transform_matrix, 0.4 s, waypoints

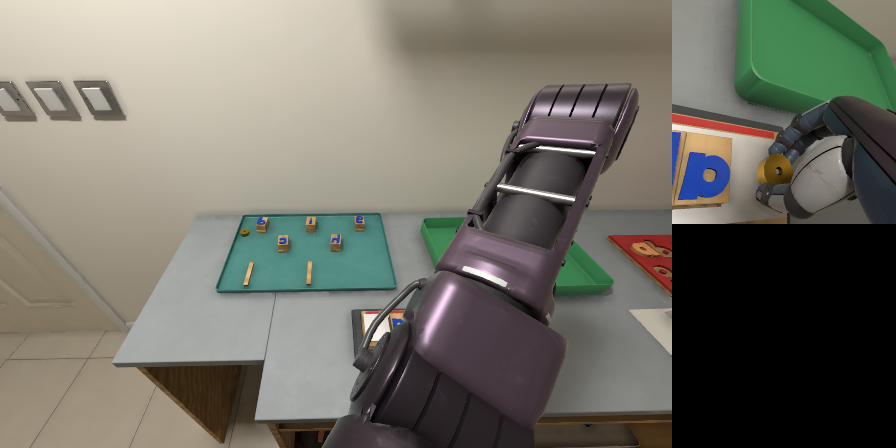R -4 -515 54, 1 9 -100, 0 -100 -9, 23, tips 14 22 105, 21 57 105, 6 58 105, -9 36 47, -18 35 43. Base. Head -59 40. Camera 93 -77 610, 39 -65 -65, -86 -52 0
matrix: 1.000 0.001 0.006 -0.004 0.001 -0.996 0.088 -0.515 0.006 -0.088 -0.996 0.054; gripper: 0.023; thumb: 0.014 0.022 0.105; index: 0.021 0.057 0.105; middle: 0.006 0.058 0.105; ring: -0.009 0.036 0.047; little: -0.018 0.035 0.043
base: 0.000 0.000 0.000
head: -1.028 0.700

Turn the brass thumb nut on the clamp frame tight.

matrix: 0.758 0.651 -0.046 -0.005 0.652 -0.756 0.054 -0.517 0.000 -0.071 -0.997 0.054; gripper: 0.031; thumb: 0.013 0.018 0.105; index: 0.021 0.061 0.105; middle: 0.006 0.061 0.105; little: -0.018 0.034 0.043
